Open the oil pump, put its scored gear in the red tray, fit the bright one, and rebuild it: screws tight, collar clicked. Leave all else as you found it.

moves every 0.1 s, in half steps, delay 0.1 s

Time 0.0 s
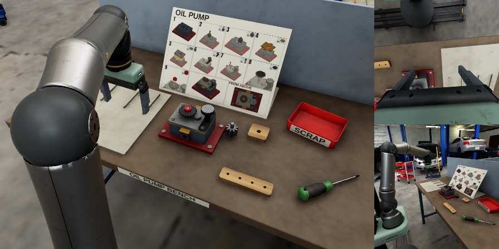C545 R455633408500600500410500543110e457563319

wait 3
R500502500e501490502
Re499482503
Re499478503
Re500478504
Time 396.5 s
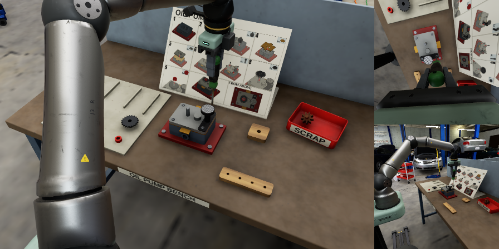C545 R515623432500600500570500571032e452552369

R500496500500566500500
R498490501499516498500
R500488500499458498500e502494495
R500494500500412500500e513484489
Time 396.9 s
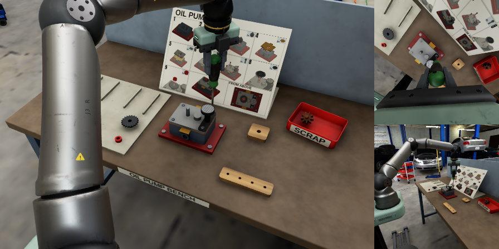C545 R515622432500600500591500540032e451553369

R500498500500392500500
R499500498500388500500
R499500498500388500500
R500500500500388500500e521484487
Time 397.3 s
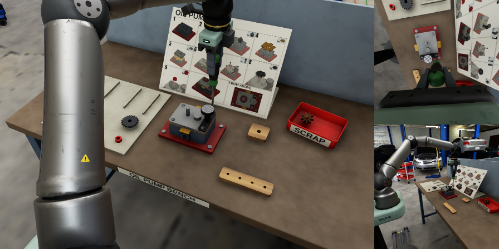C545 R515622432500600500539500592032e455549366

R502498499500388500500
R500500500500388500500
R502500499500388500500
R500500500500388500500
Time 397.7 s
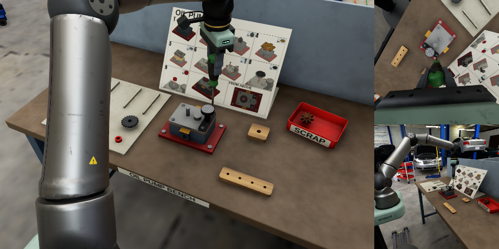C545 R515622432500600500447500585032e461544362

R500498500500388500500e519492488
R500498500500388500500
R500500500500388500500
R502500499499388498500
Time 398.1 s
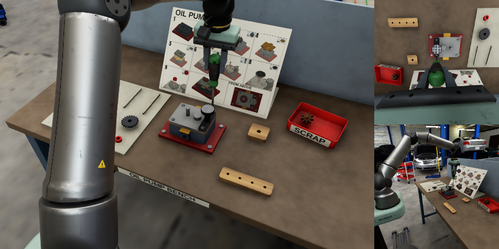C545 R515622432500600500403500525032e465543360

R500500500499388498500
R498500501500388500500
R500500500500388500500e520494492
R502500499500388500500
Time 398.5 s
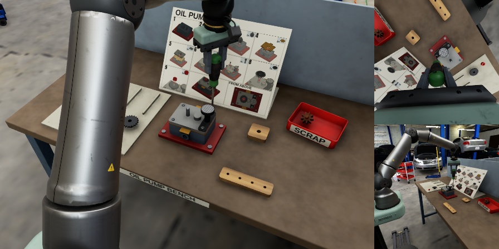C545 R515622432500600500417500444032e471541357

R500500500500388500500
R501500502500388500500
R501500502500388500500
R500500500500396500500e517498493
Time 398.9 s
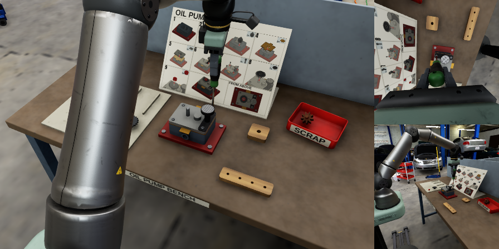C545 R516622432500600500489500401032e476540354

R500506500500436500500
R498512501500478500500
R500510500
hold
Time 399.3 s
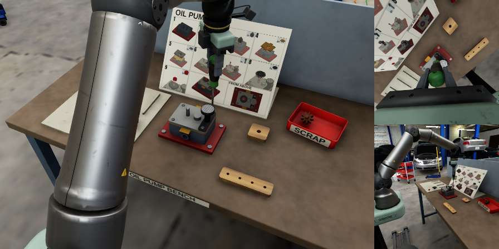C545 R515623433500600500538500407032e478540354

hold
hold
R500506500500548500500
R502506499500596500500
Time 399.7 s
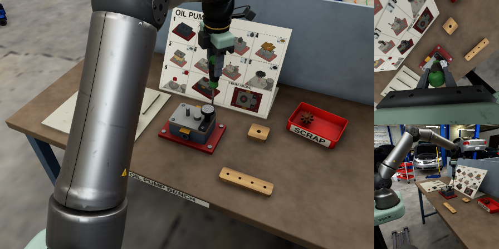C545 R515623432500600500534500406032e478540354

R500506500500612500500
R500506500500614500500
R500506500500614500500e471506514
R500506500500614500500
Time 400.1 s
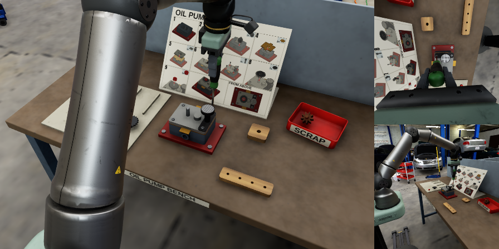C545 R516623432500600500453500412032e474541355

R498506501499614498500
R498506501500616500500
R500506500500616500500
R500506500500614500500e470512516
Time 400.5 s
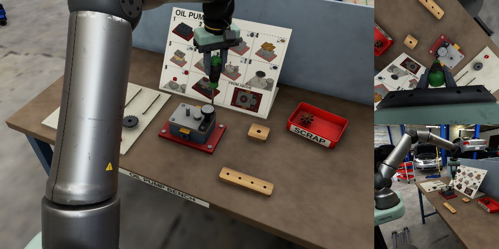C545 R515623432500600500402500478032e469542358

R498506501500614500500
R498506501499614498500
R501506502500614500500
R501506502500616500500
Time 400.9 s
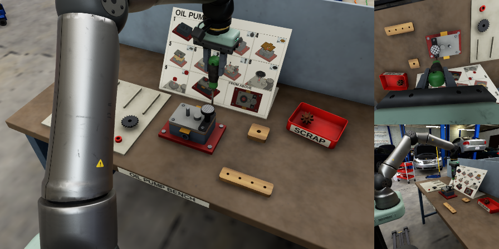C545 R515623432500600500419500559032e463544361

R499506503499616498500e469518519
R498506501499614498500
R500506500499614498500
R500506500500614500500
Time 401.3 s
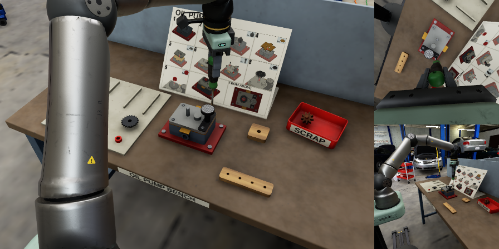C545 R515623432500600500492500600032e458547364

R501506502500614500500e472526522
R501506502499614498500
R499506503497614499500
R500504500499608498500
